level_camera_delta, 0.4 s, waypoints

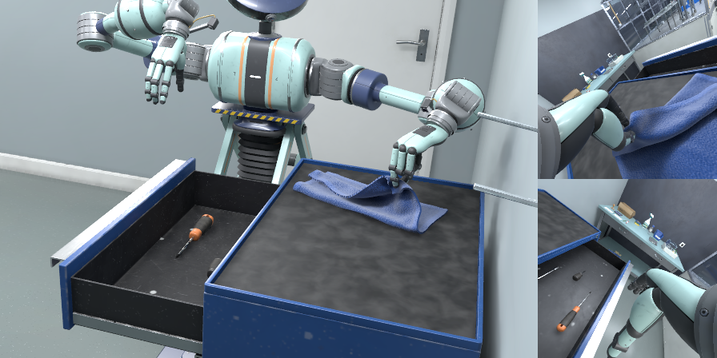R -212 437 1592, 0 100 0, -29 0 -96, 96, tips 15 -12 123, 21 106 124, 4 106 125, -13 107 122. L 310 534 1332, -16 98 -12, 79 20 59, 0, tips 17 -39 122, 16 -57 124, 7 -45 63, -10 -43 56. Camera 779, 2 38 93, 100 -6 0

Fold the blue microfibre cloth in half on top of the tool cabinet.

R501500499 L537527522494517510500t499493498i502509497m500500501r500501501
